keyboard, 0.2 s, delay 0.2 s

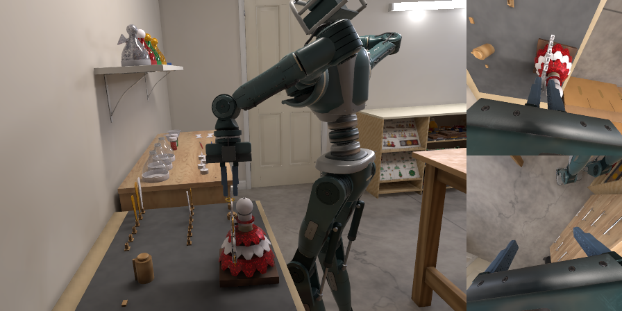R 453 120 1691, 0 100 0, -64 0 -77, 110. L -22 298 759, 0 97 -23, 100 1 3, 13. Base. Camera 1306, -1 26 96, 100 5 0

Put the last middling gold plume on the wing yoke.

L> r12 w3
